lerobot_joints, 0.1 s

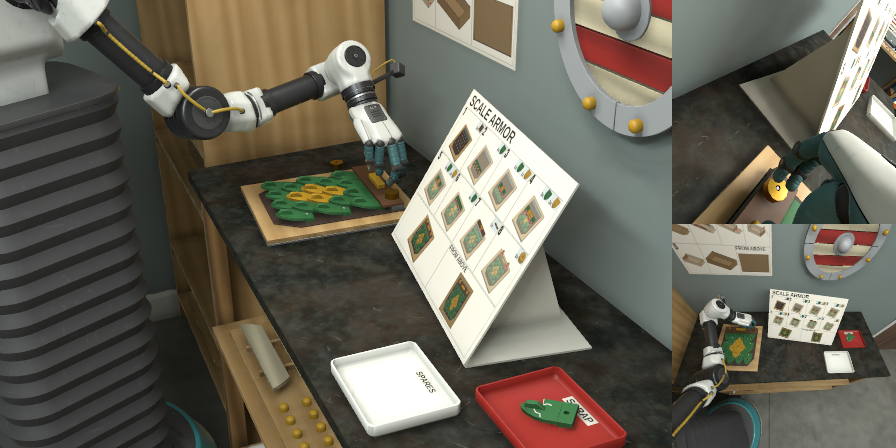R joints 30 18 66 -22 -99 92, 473 -485 72, 0 0 -100, -24 -97 0, 36, tips 16 21 124, 24 72 125, 6 73 125, -10 42 58, -22 41 53. Torso joints 456. Base. Camera -675 -1574 748, 61 66 -44, 72 -69 -4
{"j1.pos": 29.5, "j2.pos": 17.7, "j3.pos": 65.6, "j4.pos": -22.0, "j5.pos": -98.7, "j6.pos": 91.8, "grip.pos": 38, "thumb_x.pos": 16.1, "thumb_y.pos": 21.5, "thumb_z.pos": 124.2, "index_x.pos": 24.0, "index_y.pos": 72.4, "index_z.pos": 125.1, "middle_x.pos": 5.6, "middle_y.pos": 72.7, "middle_z.pos": 125.0, "ring_x.pos": -9.8, "ring_y.pos": 42.5, "ring_z.pos": 58.2, "little_x.pos": -21.9, "little_y.pos": 40.6, "little_z.pos": 53.4, "t1.pos": 456.1, "forward.pos": 0.0, "left.pos": 0.0, "turn_left.pos": 0.0}

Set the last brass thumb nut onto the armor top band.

{"j1.pos": 23.6, "j2.pos": 16.5, "j3.pos": 75.8, "j4.pos": -21.3, "j5.pos": -92.4, "j6.pos": 76.9, "grip.pos": 40, "thumb_x.pos": 16.0, "thumb_y.pos": 20.2, "thumb_z.pos": 124.2, "index_x.pos": 24.0, "index_y.pos": 73.3, "index_z.pos": 125.1, "middle_x.pos": 5.7, "middle_y.pos": 73.6, "middle_z.pos": 125.0, "ring_x.pos": -9.8, "ring_y.pos": 40.4, "ring_z.pos": 61.7, "little_x.pos": -20.9, "little_y.pos": 39.7, "little_z.pos": 58.4, "t1.pos": 456.1, "forward.pos": -0.1, "left.pos": 0.0, "turn_left.pos": 0.0}
